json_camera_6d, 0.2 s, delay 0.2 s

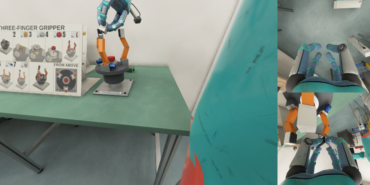R -109 -223 311, -49 87 2, 0 3 -100, 14, tips 0 -12 123, 14 0 123, 0 15 123, -13 0 123. L -535 98 -154, -2 86 51, 99 -4 11, 23, tips 0 18 123, 18 0 123, 0 -18 123, -18 0 123. Base. Head -53 33. Camera 239, 0 -84 -55
{"right": {"position": [-0.109, -0.223, 0.311], "rotation": [0.872, 0.489, 0.017, 0.005, 0.025, -1.000], "gripper": 0.014, "thumb": [0.000, -0.012, 0.123], "index": [0.014, 0.000, 0.123], "middle": [0.000, 0.015, 0.123], "ring": [-0.013, 0.000, 0.123]}, "left": {"position": [-0.535, 0.098, -0.154], "rotation": [-0.111, -0.511, 0.852, 0.994, -0.040, 0.106], "gripper": 0.023, "thumb": [0.000, 0.018, 0.123], "index": [0.018, 0.000, 0.123], "middle": [0.000, -0.018, 0.123], "ring": [-0.018, 0.000, 0.123]}, "base": [0.000, 0.000, 0.000], "head": [-0.928, 0.576]}

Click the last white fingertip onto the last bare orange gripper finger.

{"right": {"position": [-0.118, -0.215, 0.305], "rotation": [0.875, 0.483, 0.015, -0.002, 0.033, -0.999], "gripper": 0.000, "thumb": [0.000, 0.005, 0.113], "index": [-0.009, 0.000, 0.108], "middle": [0.000, -0.009, 0.108], "ring": [0.010, 0.000, 0.108]}, "left": {"position": [-0.535, 0.098, -0.154], "rotation": [-0.111, -0.511, 0.852, 0.994, -0.040, 0.105], "gripper": 0.023, "thumb": [0.000, 0.018, 0.123], "index": [0.019, 0.000, 0.123], "middle": [0.000, -0.018, 0.123], "ring": [-0.018, 0.000, 0.123]}, "base": [0.000, 0.000, 0.000], "head": [-0.927, 0.576]}
